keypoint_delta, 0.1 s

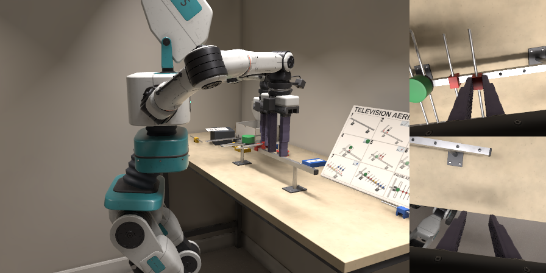R 214 273 1066, 0 100 0, 41 0 -91, 46. L 230 318 1375, -1 100 3, 40 3 -92, 19. Base. Camera 452, 0 21 98, 100 1 0

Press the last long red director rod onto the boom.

L501500500491500519506501484
